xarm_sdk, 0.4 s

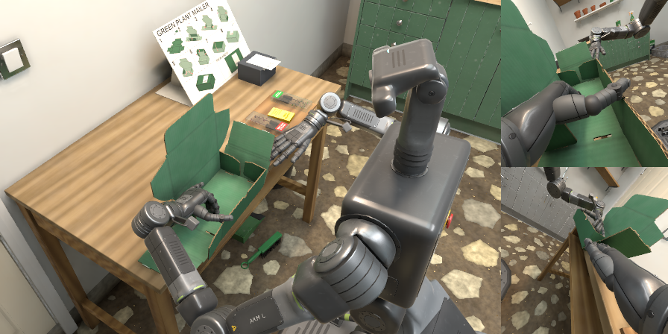R 377 -250 843, 11 36 -93, 28 88 38, 30, tips 55 104 74, 26 142 100, 5 155 99, -18 145 97, -40 122 85. L 455 64 859, -26 -41 -87, -19 91 -37, 13, tips 108 -31 72, 21 -57 126, 4 -61 125, -12 -66 121, -39 -120 89. Base. Camera -45 657 1767, 39 -61 -69, -85 -53 0
right.set_servo_cartesian([377.5, -250.1, 842.6, 157.9, -0.2, 162.8])
right.set_gripper_position(263)
right.move_thumb(55.2, 103.8, 74.3)
right.move_index(26.1, 141.6, 99.5)
right.move_middle(4.6, 155.5, 99.4)
right.move_ring(-17.6, 145.3, 97.1)
right.move_little(-40.1, 122.5, 85.4)
left.set_servo_cartesian([454.8, 63.9, 859.0, -157.0, -18.3, -175.8])
left.set_gripper_position(113)
left.move_thumb(107.8, -31.2, 72.0)
left.move_index(20.7, -57.2, 125.6)
left.move_middle(3.8, -60.8, 125.4)
left.move_ring(-12.5, -65.5, 121.3)
left.move_little(-38.8, -120.1, 88.7)
base.move(0.0, 0.0, 0.0)

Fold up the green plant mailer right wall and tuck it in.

right.set_servo_cartesian([335.3, -288.7, 831.5, 157.2, -0.4, 165.6])
right.set_gripper_position(259)
right.move_index(26.6, 144.2, 95.4)
right.move_middle(4.4, 154.1, 101.8)
right.move_ring(-17.7, 144.4, 97.9)
right.move_little(-40.0, 122.9, 84.7)
left.set_servo_cartesian([454.2, 64.2, 849.3, -155.9, -19.8, -176.4])
left.set_gripper_position(135)
left.move_thumb(105.1, -28.9, 78.0)
left.move_index(20.7, -57.1, 125.6)
left.move_middle(3.7, -60.9, 125.4)
left.move_ring(-12.4, -65.9, 121.9)
left.move_little(-39.0, -119.8, 88.8)
base.move(0.1, 0.1, 0.0)
